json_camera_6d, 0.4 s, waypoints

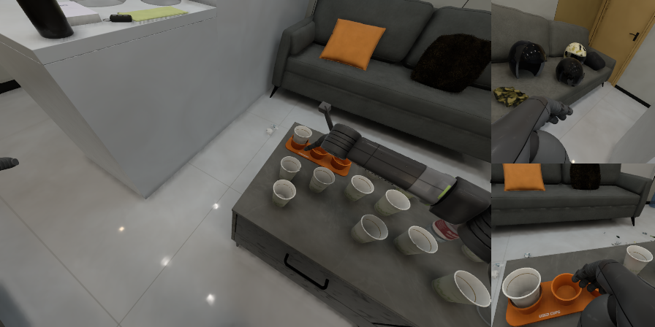R 270 -69 662, -28 15 95, 90 -29 32, 86, tips 15 -4 125, 21 98 126, 4 97 125, -12 98 122, -27 96 106. L -372 16 217, -37 -26 89, 91 -27 30, 96, tips 15 12 123, 21 -106 124, 4 -106 125, -13 -107 122, -28 -104 102. Base. Camera 1031, 8 -63 -78
{"right": {"position": [0.270, -0.069, 0.662], "rotation": [-0.327, -0.944, 0.054, 0.902, -0.294, 0.315], "gripper": 0.086, "thumb": [0.015, -0.004, 0.125], "index": [0.021, 0.098, 0.126], "middle": [0.004, 0.097, 0.125], "ring": [-0.012, 0.098, 0.122], "little": [-0.027, 0.096, 0.106]}, "left": {"position": [-0.372, 0.016, 0.217], "rotation": [-0.160, -0.930, -0.332, 0.914, -0.266, 0.305], "gripper": 0.096, "thumb": [0.015, 0.012, 0.123], "index": [0.021, -0.106, 0.124], "middle": [0.004, -0.106, 0.125], "ring": [-0.013, -0.107, 0.122], "little": [-0.028, -0.104, 0.102]}, "base": [0.000, 0.000, 0.000]}

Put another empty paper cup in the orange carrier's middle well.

{"right": {"position": [0.284, 0.019, 0.608], "rotation": [-0.215, -0.972, 0.097, 0.951, -0.186, 0.248], "gripper": 0.086, "thumb": [0.015, -0.004, 0.125], "index": [0.021, 0.097, 0.126], "middle": [0.004, 0.097, 0.125], "ring": [-0.012, 0.097, 0.122], "little": [-0.028, 0.098, 0.106]}, "left": {"position": [-0.372, 0.016, 0.217], "rotation": [-0.160, -0.930, -0.332, 0.914, -0.266, 0.305], "gripper": 0.096, "thumb": [0.015, 0.012, 0.123], "index": [0.021, -0.106, 0.124], "middle": [0.004, -0.106, 0.125], "ring": [-0.013, -0.107, 0.122], "little": [-0.028, -0.104, 0.102]}, "base": [0.000, 0.000, 0.000]}
